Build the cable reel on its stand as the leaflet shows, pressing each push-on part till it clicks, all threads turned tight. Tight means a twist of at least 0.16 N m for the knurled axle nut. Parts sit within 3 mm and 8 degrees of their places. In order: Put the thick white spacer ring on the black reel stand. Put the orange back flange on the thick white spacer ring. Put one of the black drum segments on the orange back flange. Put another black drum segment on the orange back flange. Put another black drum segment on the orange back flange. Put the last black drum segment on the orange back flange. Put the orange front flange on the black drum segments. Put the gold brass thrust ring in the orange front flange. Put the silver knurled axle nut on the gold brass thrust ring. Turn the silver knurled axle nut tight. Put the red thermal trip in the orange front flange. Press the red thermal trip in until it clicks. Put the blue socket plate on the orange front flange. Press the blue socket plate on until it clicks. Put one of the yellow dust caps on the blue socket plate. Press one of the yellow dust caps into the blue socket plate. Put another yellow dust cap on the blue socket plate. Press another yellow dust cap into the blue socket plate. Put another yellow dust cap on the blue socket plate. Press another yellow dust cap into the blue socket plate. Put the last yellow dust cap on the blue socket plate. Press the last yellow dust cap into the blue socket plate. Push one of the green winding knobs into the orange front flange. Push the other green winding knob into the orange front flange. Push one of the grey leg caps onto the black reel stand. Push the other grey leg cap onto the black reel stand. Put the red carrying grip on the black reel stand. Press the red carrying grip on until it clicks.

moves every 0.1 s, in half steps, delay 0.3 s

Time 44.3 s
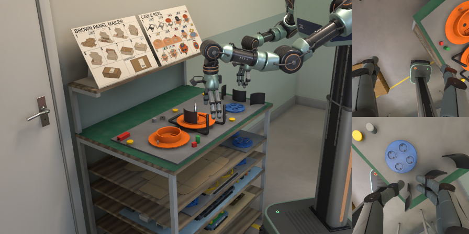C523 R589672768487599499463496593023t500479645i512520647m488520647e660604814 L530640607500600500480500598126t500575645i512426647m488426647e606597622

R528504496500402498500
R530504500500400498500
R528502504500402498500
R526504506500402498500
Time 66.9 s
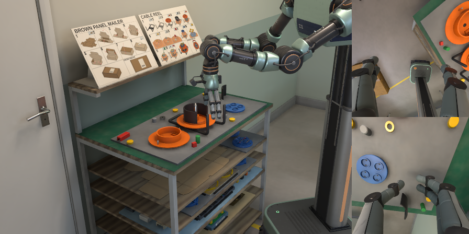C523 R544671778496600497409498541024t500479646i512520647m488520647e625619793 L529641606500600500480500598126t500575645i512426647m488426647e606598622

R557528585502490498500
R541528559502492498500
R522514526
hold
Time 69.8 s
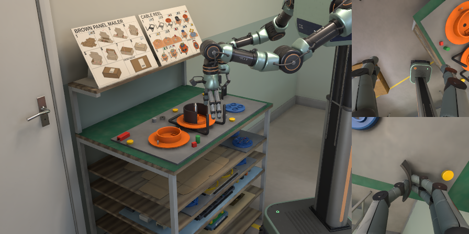C523 R564688807500600500405500531000t500490646i512509647m488507648e640607812 L529641606500600500480500598126t500575645i512426647m488426647e606597622

hold
hold
R502498498
hold
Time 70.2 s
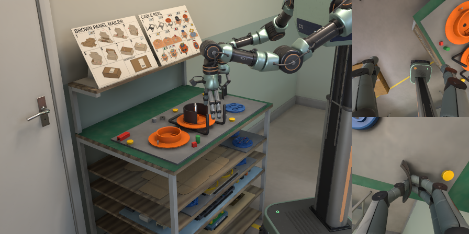C523 R564689807500600500405500531000t500492645i512507646m488506647e640607812 L529641606500600500480500598126t500575645i512426647m488426647e606597622

R502496498
hold
R502496498
R496482502
R486456510
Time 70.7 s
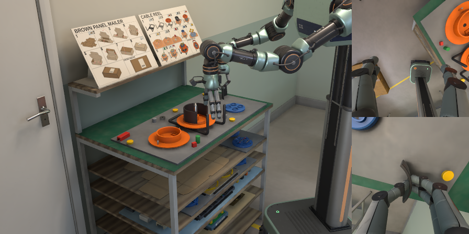C523 R563689807500600500405500531000t500492645i512507646m488506647e640607812 L529641606500600500480500598126t500575645i512426647m488426647e606597622

R472434520
R460424527
R464438524
R482466512
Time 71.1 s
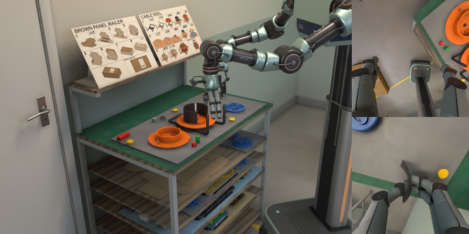C523 R561683809500600500405500531000t500492645i512507646m488506647e639605813 L529641606500600500480500598126t500575645i512426647m488426647e606597622

hold
hold
hold
hold
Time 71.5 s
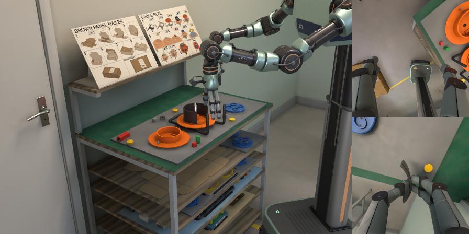C523 R555674813500600500405501531000t500492645i512507646m488506647e633600816 L529641607500600500480500598126t500575645i512426647m488426647e606597622

hold
hold
R502498498
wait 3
B503501504
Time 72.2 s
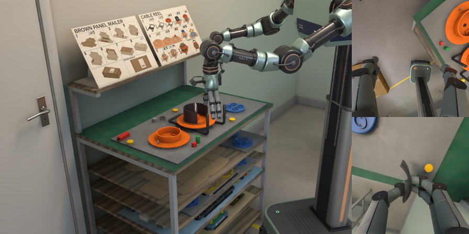C523 R555674813500600500405500531000t500492645i512507646m488506647e634600816 L529641606500600500480500598126t500575645i512426647m488426647e606597622

B511504516
B522509533
B532514549
R494498488502502500500 B539517560
B544519567
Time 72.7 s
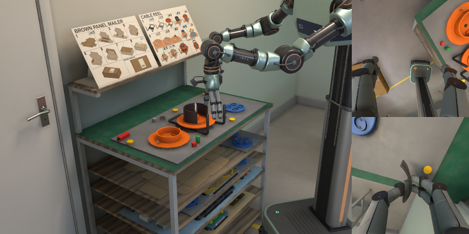C523 R552674810500600499404500529000t500492645i512507646m488506647e630600814 L530640604500600499479501598126t500575645i512426647m488426647e606597619

B544520568
B540518563
B534515554
B525510540
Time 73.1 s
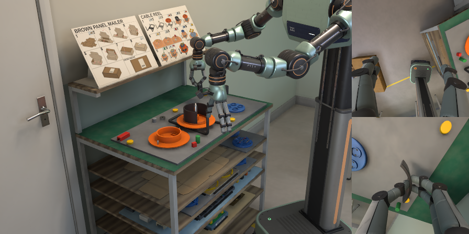C523 R521674776500600500401500514000t500492645i512507646m488506647e598600794 L533641569500600500463500593126t500575645i512426647m488426647e606597598

B513506522
hold
hold
hold
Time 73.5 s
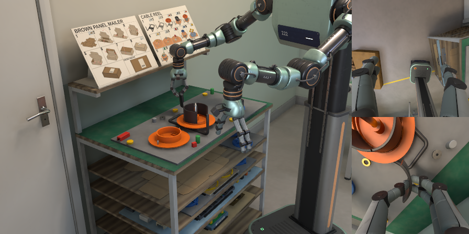C523 R497674740500600500400500498000t500492645i512507646m488506647e570599771 L542641537500600500448500586126t500575645i512426647m488426647e610598579

hold
hold
hold
hold
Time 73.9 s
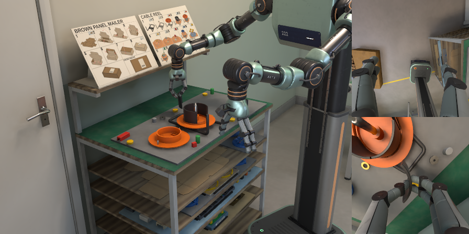C523 R497674739500600500400500497000t500492645i512507646m488506647e569599770 L544640537500600500447500585126t500575645i512426647m488426647e611598577

hold
hold
hold
R504460500
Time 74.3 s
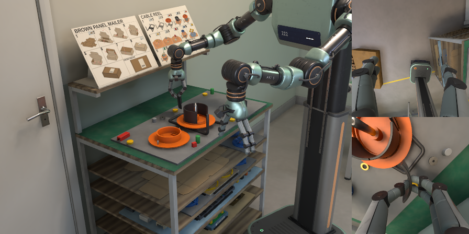C523 R496674738500600500400500497000t500492645i512507646m488506647e569600769 L543641536500600500447500585126t500575645i512426647m488426647e610597577

R502422496
R506396486
R514394476500494500500
R522416464500462500500
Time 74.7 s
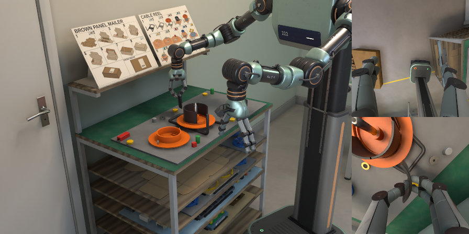C523 R496671739500600500400500497000t500492645i512507646m488506647e568598770 L544641537500600500447500585126t500575645i512426647m488426647e611597577

R529450454498426500500
R531476444498406502500
R535488438498400502500
R541494435498400502500
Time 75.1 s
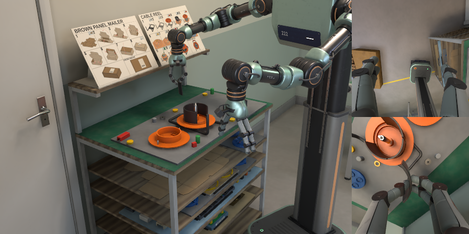C523 R498652734499600500401499486000t500492645i512507646m488506647e564579778 L544641536500600500447500585126t500575645i512426647m488426647e611597577

R545494435498400502500
R549496441498402500500
R555498445498402500500
R561498451498402500500
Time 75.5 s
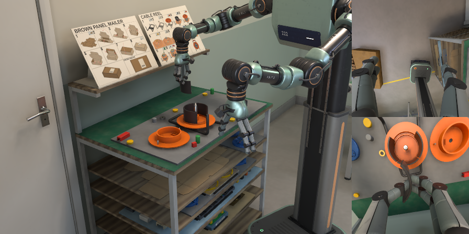C523 R505649721499600498434498425000t500492645i512507646m488506647e564585776 L544641536500600500447500585126t500575645i512426647m488426647e611597577

R565498455498402500500t500515493i500487494m500486493
R569500459498400500500
R564506465498404500500
R560520469498410500500
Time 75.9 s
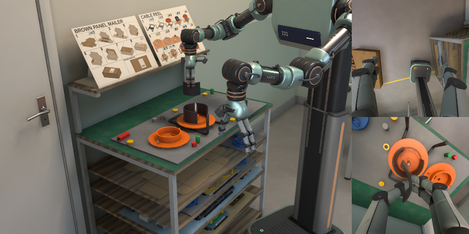C523 R515649709500600496499496400000t500492645i512507646m488506647e567596771 L544641536500600500447500585126t500575645i512426647m488426647e611597577

R550540473498426498500
R534572480500456498500
R522598488
R512602496
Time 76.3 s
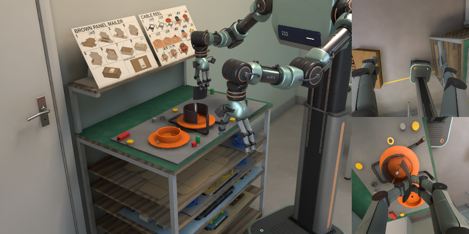C523 R528651701503600496563495423000t500492645i512507646m488506647e574607766 L544641536500600500447500585126t500575645i512426647m488426647e610597577

R506586500
R504550502500500502500
R502516502
hold
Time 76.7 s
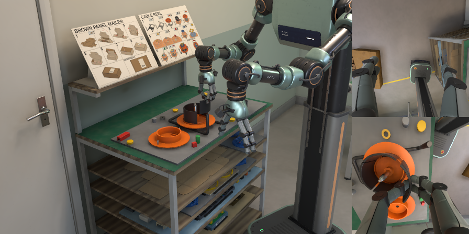C523 R533669698505600497577494436000t500492645i512507646m488506647e587621755 L544641536500600500447500585126t500575645i512426647m488426647e610597577

hold
hold
hold
hold
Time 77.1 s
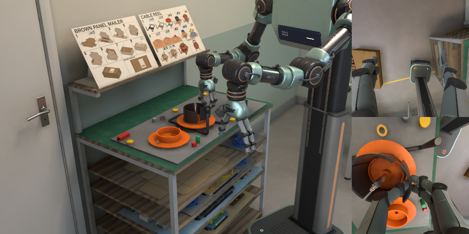C523 R533676698504600497577495436000t500492645i512507646m488506647e591624753 L544641536500600500447500585126t500575645i512426647m488426647e610597577

R500496500
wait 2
R502498500
hold
R502500500
R496508504498496500500
R492516508496494500500
R490518510496496500500
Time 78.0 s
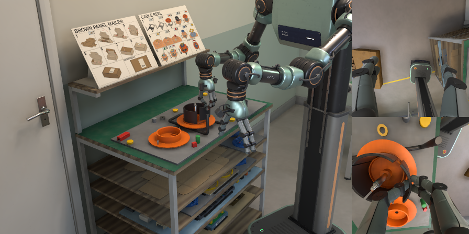C523 R533676698504600497577495436000t500492645i512507646m488506647e590624753 L544641536500600500447500585126t500575645i512426647m488426647e610597577

R492514510498498500500
R496514506
R500516502
hold
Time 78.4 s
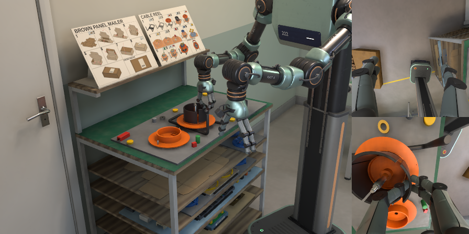C523 R531679699505600495579493438000t500492645i512507646m488506647e590623754 L544641536500600500447500585126t500575645i512426647m488426647e610597577

hold
R502498500
hold
hold
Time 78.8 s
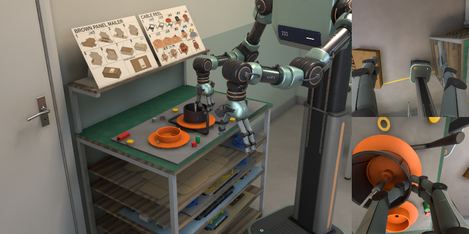C523 R530682700505600494579493439000t500492645i512507646m488506647e590623753 L544641536500600500447500585126t500575645i512426647m488426647e610597577

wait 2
Rt500508497i500494497m500493497
Rt500501500i500499500m500499500
Rt500499500i500501500m500502500
Rt500497500i500503500m500503500
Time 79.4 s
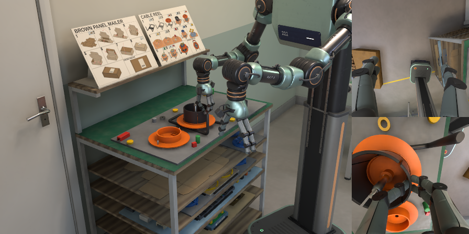C523 R530682700505600495579493439000t500492645i512507646m488506647e590623753 L544641536500600500447500585126t500575645i512426647m488426647e610597577

Rt500496499i500504499m500503499
Rt500492500i500508500m500509500
Rt500494500m500508500
hold
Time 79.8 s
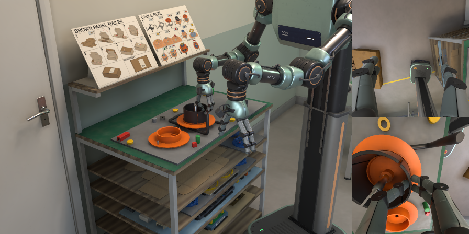C523 R530682700505600495579493439003t500489645i512510646m488509647e590623753 L544641536500600500447500585126t500575645i512426647m488426647e610597577

hold
hold
R502484500
R502460500
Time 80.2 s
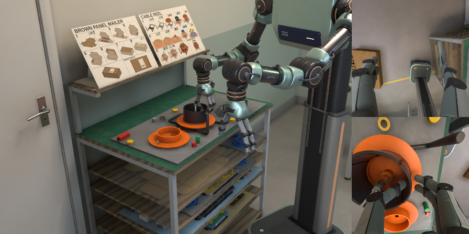C523 R530682700505600495579493439017t500483645i512517647m488516647e590623753 L544641536500600500447500585126t500575645i512426647m488426647e610597577

R496442498500502500500
R486438490500506500500
R466450476500514500500
R441472457502526502500
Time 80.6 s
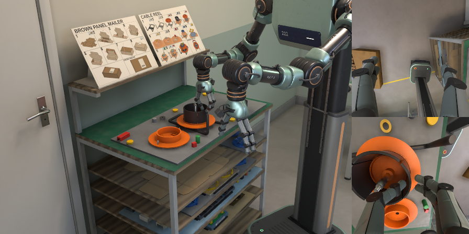C523 R530677700505600495579493439017t500482645i512517647m488517647e589622755 L544641536500600500447500585126t500575645i512426647m488426647e610597577

R421494443504534502500t500491500i500508500m500508500
R413508437504538502500t500483500i500517500m500517500
R413518437504540502500t500476500i500524500m500524500
R417530441504538502500t500474500i500527500m500527500
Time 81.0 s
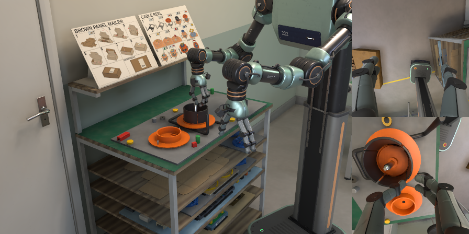C523 R520669694503600495570494428018t500482645i512517647m488517647e581623749 L544640536500600500447500585126t500575645i512426647m488426647e610597577

R417540441504538504500t500473500i500527500m500527500
R419546445504538504500t500474500i500527500m500527499
R423546447504538504500t500474499i500526499m500525499
R429542453504534502500t500483499
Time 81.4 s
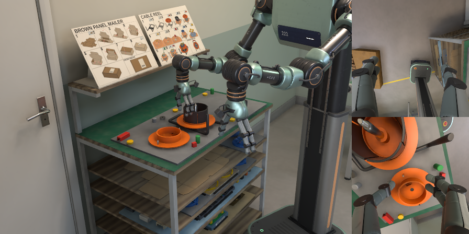C523 R502674680502600497547496412072t500455646i512544647m488544648e571627724 L544641536500600500447500585126t500575645i512426647m488426647e611597577

R450530467502524502500m500509499
R478514486
hold
hold
